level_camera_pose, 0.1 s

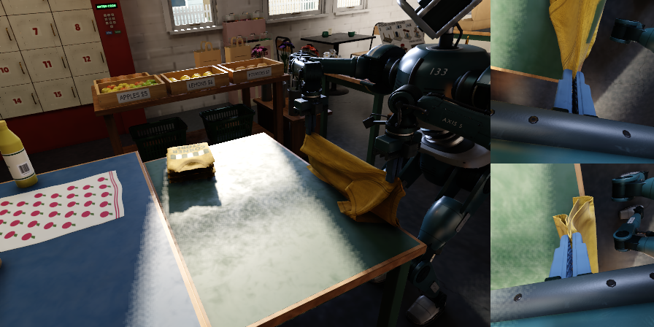R 202 453 1065, 0 100 0, 90 0 43, 4. L 356 455 726, 0 100 0, 90 0 43, 4. Base. Camera 618, -3 47 88, 100 7 0
R550613516500600500590500543004 L589614432500600500590500543004 B500500500

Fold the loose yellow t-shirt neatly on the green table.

R553611517500600501590500543000 L591612433500600500590500543000
